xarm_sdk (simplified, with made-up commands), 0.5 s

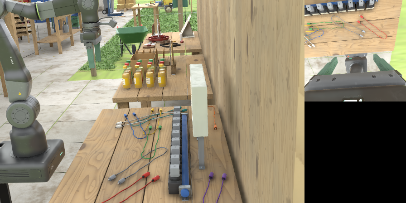R 388 -13 480, 0 0 -100, 0 -100 0, 110. Base. Camera 743 -1509 794, -9 95 -31, 100 7 -7
arm.set_servo_cartesian([388.3, -13.2, 480.5, 180.0, 0.0, 0.0])
arm.set_gripper_position(850)
base.move(0.0, 0.0, 0.0)

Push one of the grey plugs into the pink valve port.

arm.set_servo_cartesian([408.8, -32.9, 420.6, 174.7, 0.4, -21.3])
arm.set_gripper_position(479)
base.move(0.3, 0.1, 0.0)
